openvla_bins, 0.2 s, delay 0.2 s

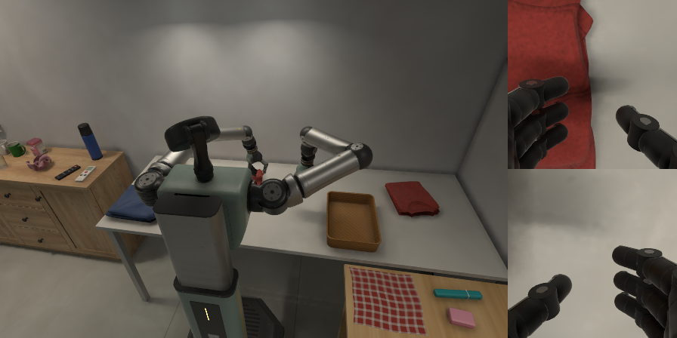R 251 91 1493, -1 81 59, -100 -3 2, 35, tips 0 -27 145, 23 25 146, 0 26 146, -23 26 147. L 34 14 1743, 29 77 56, 94 -11 -33, 39, tips 0 29 145, 23 -28 147, 0 -28 147, -23 -28 147. Base. Camera 1108, -7 -81 -58

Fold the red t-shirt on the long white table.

128 128 128 128 128 128 70 128 128 128 128 128 128 128 128 128 128 128 128 128 131 130 128 128 128 79 128 128 128 128 128 128 128 128 128 128 128 128 128 128 128
